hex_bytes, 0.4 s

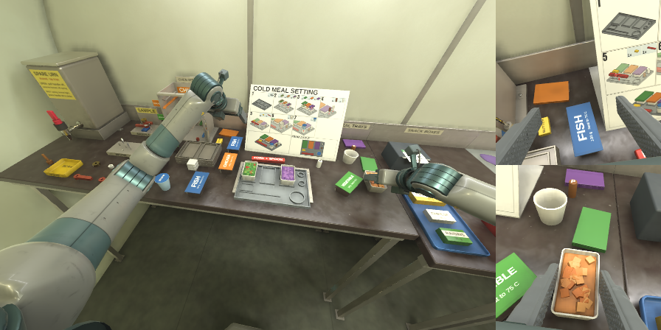R 491 507 488, 14 70 70, 98 0 -19, 54. L -68 368 705, 19 71 68, 96 0 -26, 102. Base. Camera 543, 0 67 75, 100 0 0

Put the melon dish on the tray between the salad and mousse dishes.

93D7996BE8008008009AE8007FF806800800800340800800800
